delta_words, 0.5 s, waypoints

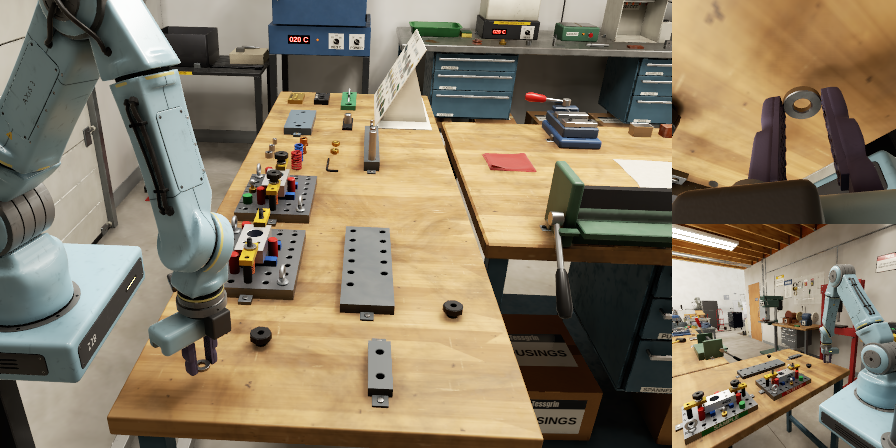R -179 569 685, 0 100 0, -66 0 -75, 23. Base. Camera 600, 1 45 89, 100 -2 0

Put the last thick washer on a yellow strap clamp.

R right 20 up 70 away 184 ccw 3 close 5 B500500500
